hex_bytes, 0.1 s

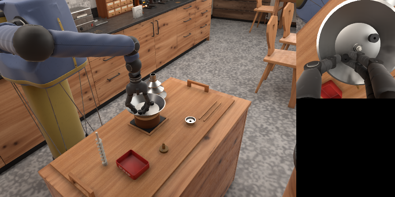R -104 728 998, 1 100 -1, 99 -1 15, 20, tips 0 -25 177, 15 18 178, -15 18 178. Base. Camera 863, -4 55 83, 100 8 0

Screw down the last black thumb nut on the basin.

7FB8057FA7F480D5A7DAE8008107F3800800800800800800800800800
